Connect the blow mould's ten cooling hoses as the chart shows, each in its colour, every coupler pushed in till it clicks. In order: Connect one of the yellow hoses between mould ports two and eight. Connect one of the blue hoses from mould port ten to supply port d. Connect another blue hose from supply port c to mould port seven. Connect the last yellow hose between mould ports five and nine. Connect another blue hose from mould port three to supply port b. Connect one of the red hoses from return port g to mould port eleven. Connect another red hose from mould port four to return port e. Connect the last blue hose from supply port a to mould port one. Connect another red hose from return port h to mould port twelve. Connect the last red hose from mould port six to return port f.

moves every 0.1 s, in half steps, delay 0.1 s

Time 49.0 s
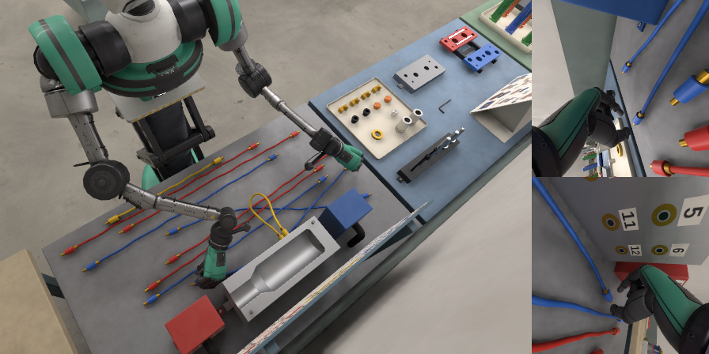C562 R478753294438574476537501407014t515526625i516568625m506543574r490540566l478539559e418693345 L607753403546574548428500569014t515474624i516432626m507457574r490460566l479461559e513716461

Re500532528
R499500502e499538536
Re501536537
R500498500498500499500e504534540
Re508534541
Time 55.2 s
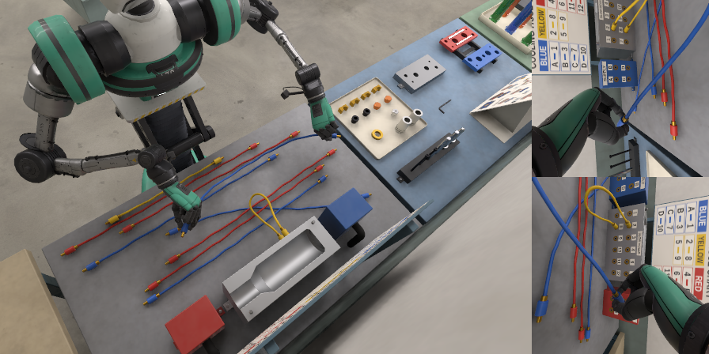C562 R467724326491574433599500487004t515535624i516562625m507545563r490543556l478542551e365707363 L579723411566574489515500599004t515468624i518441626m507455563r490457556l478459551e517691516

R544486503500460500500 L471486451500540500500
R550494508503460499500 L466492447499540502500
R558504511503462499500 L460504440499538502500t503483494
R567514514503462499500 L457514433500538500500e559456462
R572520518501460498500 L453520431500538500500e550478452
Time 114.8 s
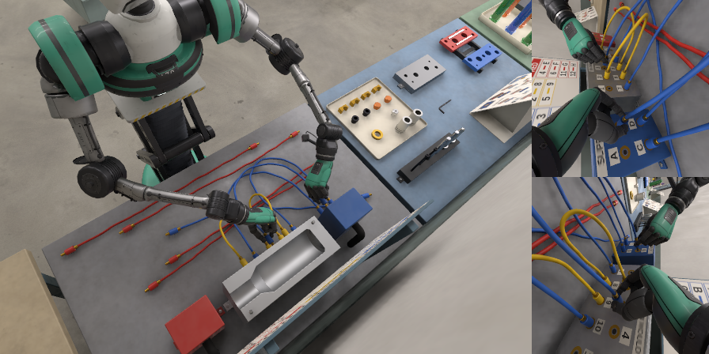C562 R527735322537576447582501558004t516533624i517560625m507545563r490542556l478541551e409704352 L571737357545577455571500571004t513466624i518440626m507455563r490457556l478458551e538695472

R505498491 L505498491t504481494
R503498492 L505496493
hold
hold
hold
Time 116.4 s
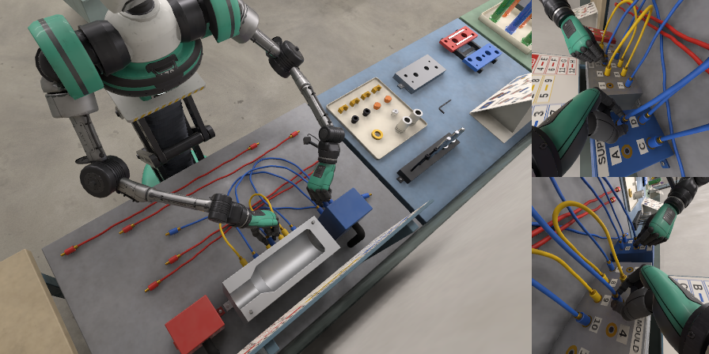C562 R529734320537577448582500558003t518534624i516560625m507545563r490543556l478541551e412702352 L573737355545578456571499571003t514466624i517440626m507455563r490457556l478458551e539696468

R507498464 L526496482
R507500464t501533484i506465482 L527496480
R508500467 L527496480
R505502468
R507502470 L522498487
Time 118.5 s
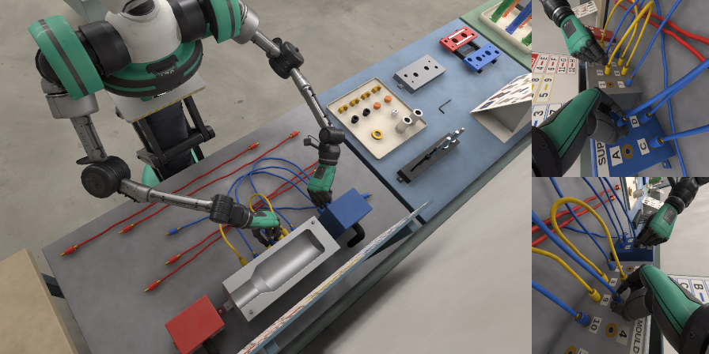C562 R529734320537576447582500557008t518531624i515564626m507545563r490543556l478542551e413702352 L573737354546577456570499571008t513469624i516437626m507455562r490457556l478458551e538696467

Rt498494500i500503500m500499507r500499504l500498505 Lt501505500i499495499m500501507r500502506l501502505
Rt498498500m500500504l500500504 Lt501502500i499498500r500501504l500501503
Rt498500500m500500503r500497504l500500502 L497498501m499500506r500503504l501502505
R496494505i500499500m500500502r500498504l500500502 L493494506i500501500m499500502r500502503
R489488513 L491488514m500500502r500501503
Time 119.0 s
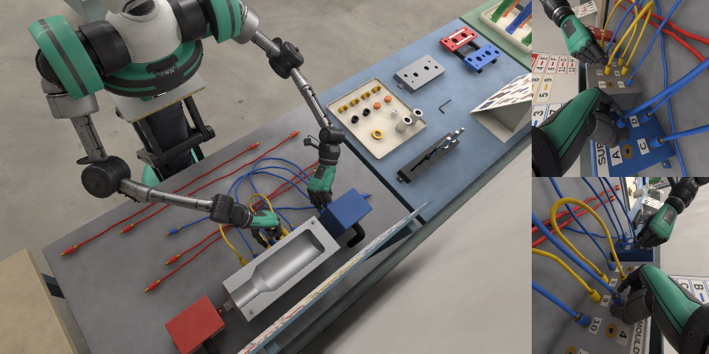C562 R530734320537577447582500557015t516526624i515568626m507544569r490541561l478540556e413702352 L573737354546577456570499571016t515474624i515431625m507456570r490460561l478460556e538696468

R478478524499502502500m499500502r500500502l500500502 L484478526m500500502l500500502
R472474530499504502500m499500502r500500502 L479472535500498500500r500499501l500500501
R465476530500512500500m500500502l501500502 L484474539500492500500m500500502r500499501
R459484525500520500500m500500502e466526522 L492482540500486500500r500499501
R451494516500528500500m500500502 L503490539500482500500r500500502
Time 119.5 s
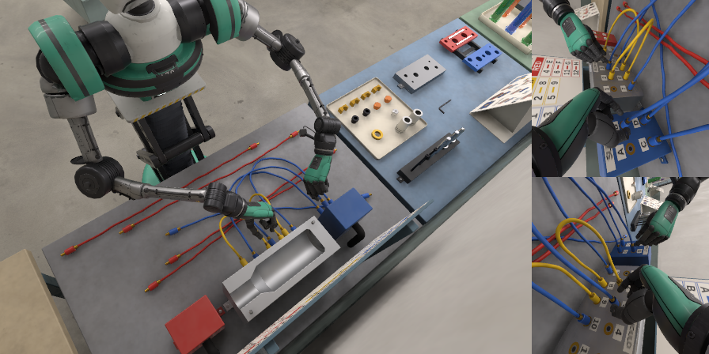C562 R524729326534577446584501554014t515526624i515568626m506543572r490540565l478540558e407705353 L570732361547577457568499573015t515474624i515432625m506456572r490460564l479461560e539693476

R449500511500536500500m500501502 L511496538500478500500m500500501
R448504508497538501500 L517498536500476500500
R448504508497540501500 L517498536498476499500
R449506507497540501500 L517498534498476499500
R450506507499540502500 L522498534501474498500
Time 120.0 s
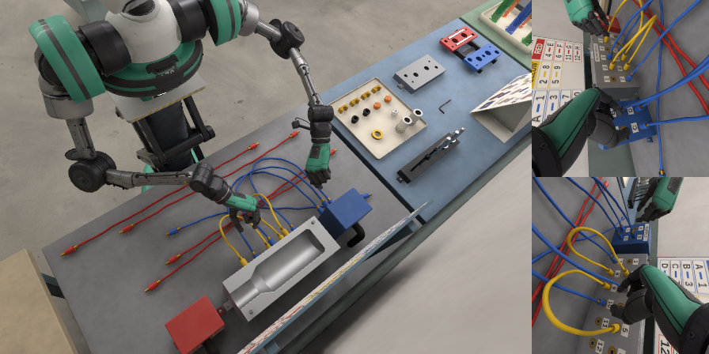C562 R510729328517576438596500526015t515526624i515568626m506544574r490540566l479540559e398712361 L572730371555577466553499585015t515474624i515432625m506456574r490460566l479461560e539690487

R450508507499538502500 L528498529501474498500
R451510505497538501500 L531500524501476498500
R451512505497540501500 L535500521500476500500
R453512506497540501500 L538498518500474500500
R453512506497540501500 L537500520501474498500
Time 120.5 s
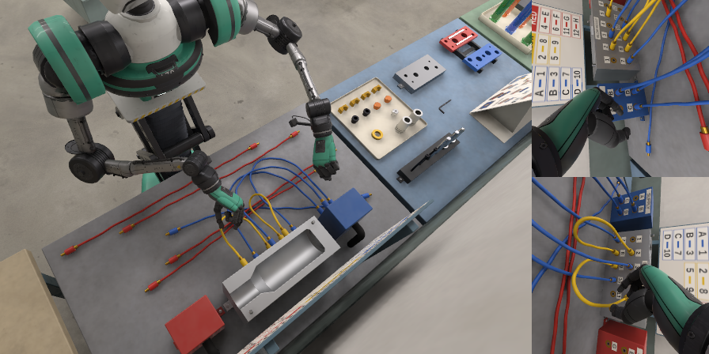C562 R495732330494576435600501492015t515526624i515568626m506544574r490540566l479540559e394718371 L580730379561576479533499595015t515474624i515432625m506456574r490460566l479461560e537691491

R453512506497538501500 L537500520499476497500
R453512506499538502500 L538500518499476497500
R454512504499538502500 L538500518501474498500
R454512504499540502500 L536500518501474498500
R452514504497540501500e500502513 L537498520501476498500
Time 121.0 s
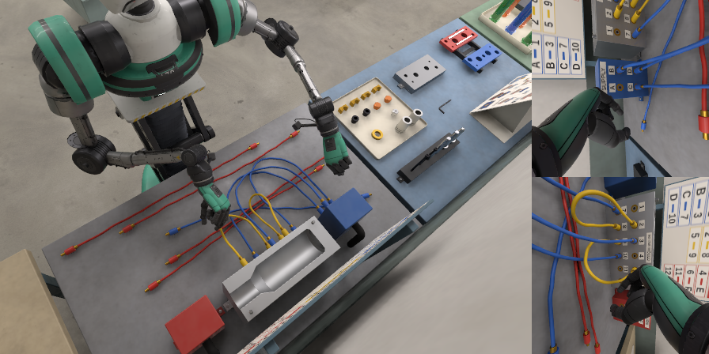C562 R482735331472576441591500458015t515526624i515568626m506544574r490540566l479540559e392721380 L590730385565576494510499599015t515474624i515432625m506456574r490460566l479461560e534694490

R452512504497538501500e496498499 L537498520498476499500
R452512504499538502500e499500502 L538498518498476499500
R454514504499538502500e504504512 L537504516501476498500
R456516503499536502500 L537506509501476498500
R461520503499528502500 L537518497501480498500
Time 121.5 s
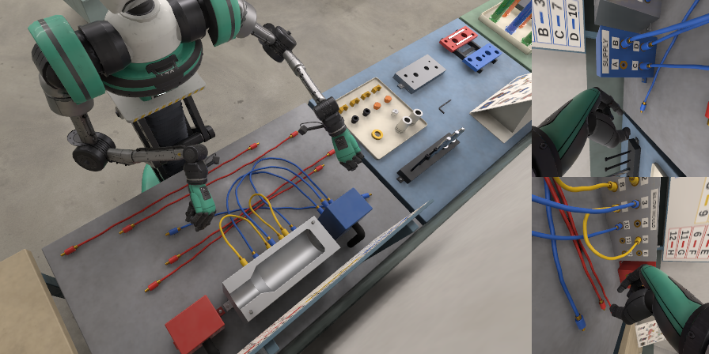C562 R469739333453575453571500429015t515526624i515568626m506544574r490540566l479540559e392721382 L600730390566575508488500599015t515474624i515432625m506456574r490460566l479461560e533697487

R467524503499522502500 L537530482499486497500
R471528502499518502500 L533544468498490499500
R474530501500514500500 L532550459500492500500
R474532501500512500500 L531554456500492500500
R476530502500510500500 L532554454501494498500
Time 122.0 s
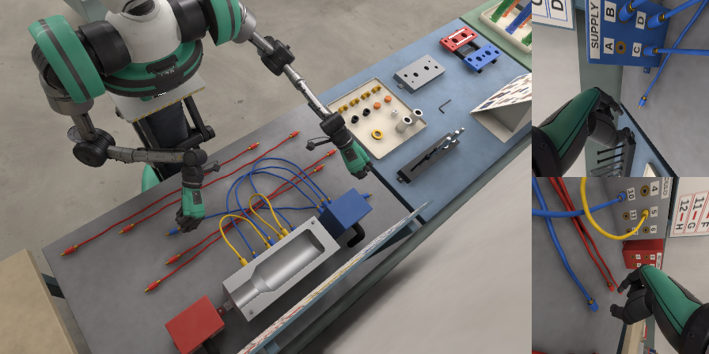C562 R460745333444575463555500417015t515526624i515568626m506544574r490540566l479540559e390722386 L609739386564575517475500597015t515474624i515432625m506456574r490460566l479461560e532702474

R476528502499510502500 L529552455499494497500
R478528502499510502500 L528546459499494497500
R484522503500508500500 L520536469498496499500
R490512503 L513522481498498499500
R496506500500502500500 L505510491
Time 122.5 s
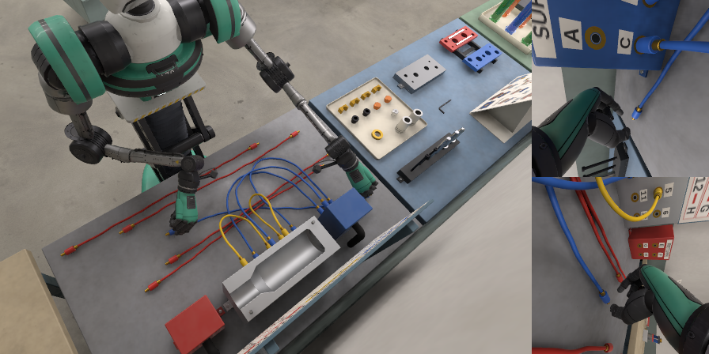C562 R454753334441574468548500412015t515526624i515568626m506544574r490540566l479540559e387722389 L617752375563575521469500595015t515474624i515432625m506456574r490460566l479461560e531703456

L501504498
hold
R500498500
hold
hold
R499506502 L500508496502500501500
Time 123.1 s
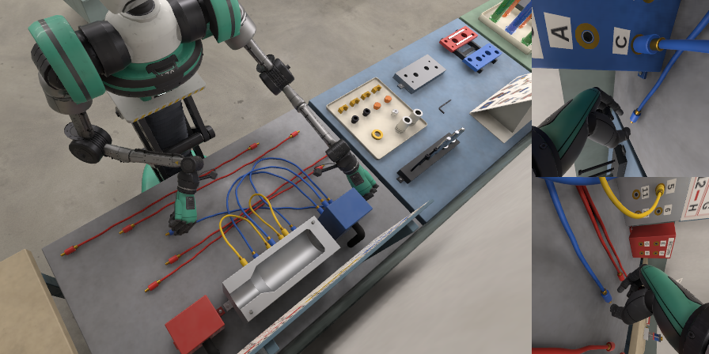C562 R453753334441574469547500412015t515526624i515568626m506544574r490540566l479540559e387722389 L617753374564574520469500595015t515474624i515432625m506456574r490460566l479461560e531703454

R501512503 L499518491506500502500
R504516501 L500526489506500500500
R504518500 L502528490506500500500
R502520501 L500524494
R499520502 L499520497
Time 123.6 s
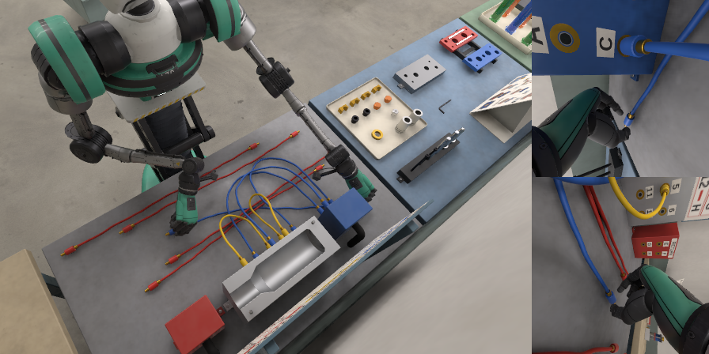C562 R454756334441574469547500412015t515526624i515568626m506544574r490540566l479540559e387722389 L618758372563574523469496595015t515474624i515432625m506456574r490460566l479461560e530702449

R499516502 L498516499
R500512500 L500512500
hold
R500502500
hold
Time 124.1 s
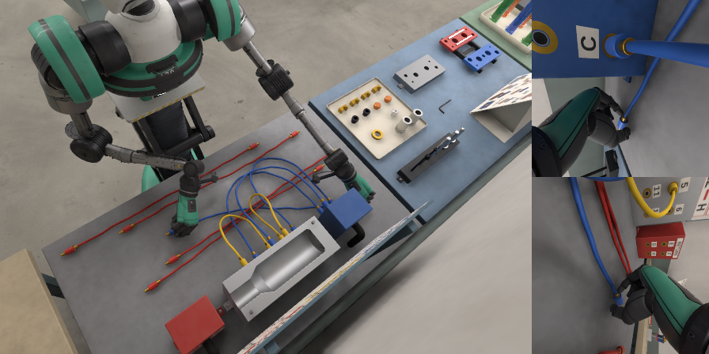C562 R454760334441574469547500412015t515526624i515568626m506544574r490540566l479540559e387722390 L617762372563574524469496595015t515474624i515432625m506456574r490460566l479461560e530701447

R500500500500498500500
hold
hold
Rt500502500i500496499 Lt500499500i500502500
R500498500t500504500i500494500 L499500502t500496500i500504500
hold
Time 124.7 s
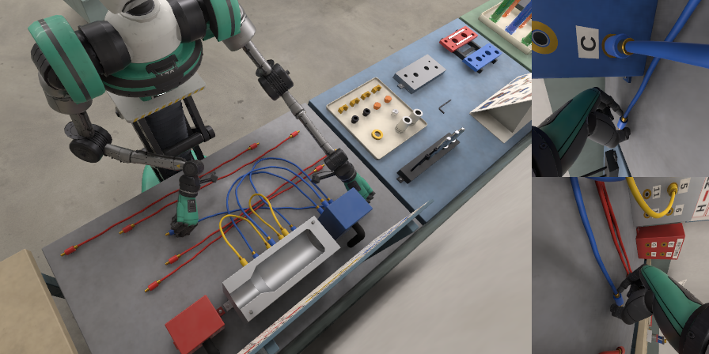C562 R454760334441574468548500412013t515527624i515566625m506544574r490540566l479540559e387722390 L617762372563574523469496595014t515474624i515432625m506456574r490460566l479461560e530701447

Rt500504500i500496500 L502500501i501505500
R500500500t500504500i501494500 L502500501t500497500i501505500
Ri501494500
Rt500502499i500497499 Lt500497500i501505500
Rt501509497i501491496m500500498r500501499l500500499 Lt500497500i501506500
